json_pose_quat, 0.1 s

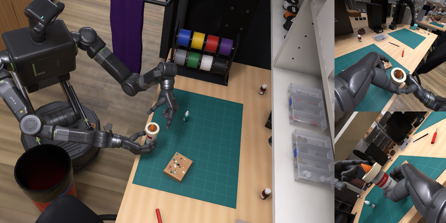R 678 258 852, -1 100 -5, 100 1 0, 39, tips 16 19 124, 21 73 125, 4 73 125, -12 73 121, -28 69 109. L 671 294 959, 17 -68 -71, -97 -26 1, 65, tips 15 8 124, 15 -101 125, 6 -44 74, -10 -40 66, -22 -39 60. Camera 1301 -210 2030, -47 41 -78, 54 83 11
{"right": {"position": [0.678, 0.258, 0.852], "rotation": [0.489, -0.510, -0.514, -0.486], "gripper": 0.039, "thumb": [0.016, 0.019, 0.124], "index": [0.021, 0.073, 0.125], "middle": [0.004, 0.073, 0.125], "ring": [-0.012, 0.073, 0.121], "little": [-0.028, 0.069, 0.109]}, "left": {"position": [0.671, 0.294, 0.959], "rotation": [0.236, 0.733, -0.563, 0.300], "gripper": 0.065, "thumb": [0.015, 0.008, 0.124], "index": [0.015, -0.101, 0.125], "middle": [0.006, -0.044, 0.074], "ring": [-0.010, -0.040, 0.066], "little": [-0.022, -0.039, 0.060]}}

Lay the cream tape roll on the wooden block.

{"right": {"position": [0.679, 0.258, 0.852], "gripper": 0.025, "thumb": [0.017, 0.055, 0.112], "index": [0.020, 0.055, 0.120], "middle": [0.005, 0.062, 0.122], "ring": [-0.012, 0.068, 0.121]}, "left": {"position": [0.672, 0.286, 0.973], "rotation": [0.203, 0.755, -0.564, 0.266], "thumb": [0.015, 0.008, 0.125], "index": [0.015, -0.100, 0.126], "middle": [0.006, -0.043, 0.073], "little": [-0.021, -0.039, 0.060]}}
